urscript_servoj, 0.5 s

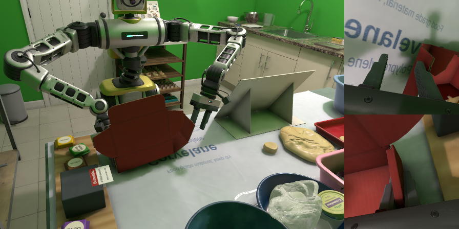R joints 79 51 -117 112 -155 49 -82, 473 -197 25, 58 10 -81, -2 -99 -13, 9. L joints 91 45 -108 100 -86 50 -123, 477 130 110, 15 -37 -92, 7 -92 38, 45. Torso joints 417. Base. Camera 1172 -316 606, -79 38 -48, 42 91 3
servoj([1.3709, 0.8869, -2.0386, 1.9570, -2.7024, 0.8536, -1.4332]) # right
rq_move(234) # right
servoj([1.5879, 0.7911, -1.8880, 1.7478, -1.4973, 0.8732, -2.1420]) # left
rq_move(151) # left
set_torso([0.417])
set_base([0.000, 0.000, 0.0000])

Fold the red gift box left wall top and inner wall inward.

servoj([1.3886, 0.7972, -2.0543, 1.9486, -2.6711, 1.0064, -1.4594]) # right
rq_move(245) # right
servoj([1.6326, 0.5906, -1.9389, 1.7698, -1.7122, 0.8749, -1.9579]) # left
rq_move(150) # left
set_base([0.000, 0.000, -0.0002])
